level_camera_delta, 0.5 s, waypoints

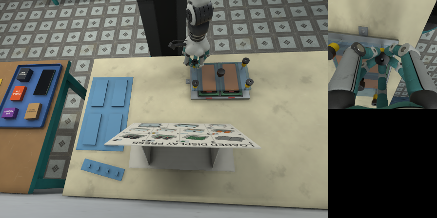R 77 657 510, 0 100 0, 76 0 65, 23, tips 0 -20 146, 19 -6 146, 11 15 145, -12 16 146, -19 -6 146. Base. Camera 739, -9 92 39, 100 10 0

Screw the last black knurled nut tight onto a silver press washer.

R500499500500617500485t500510495i485505492m491489493r509487491l516503492
